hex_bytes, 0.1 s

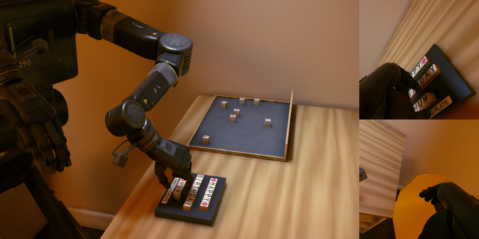R -251 375 695, 0 100 0, 81 0 -59, 96, tips 15 -12 123, 21 106 124, 4 106 125, -13 107 122, -28 104 102. L -7 575 892, 9 95 30, -96 0 26, 19, tips 15 -23 124, 15 -70 125, 7 -44 65, -10 -42 58, -22 -41 53. Base. Camera 619, 0 41 91, 100 0 0

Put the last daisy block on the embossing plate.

7FC7FE80080080080000080080080080080080080080080080080080080080080075E7F27D17F2827803C478008008008008008008007FB8108008008007F17F77F8800800800
